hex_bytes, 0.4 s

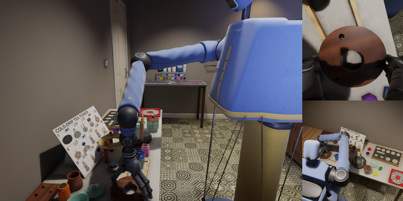R -101 634 722, 0 100 0, 85 0 -53, 152, tips 0 -101 170, 15 99 171, -15 100 171. Base. Camera 661, 0 27 96, 100 1 0

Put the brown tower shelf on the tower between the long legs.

86E7BB4BB80280081C000800800800800800800800800800800800800
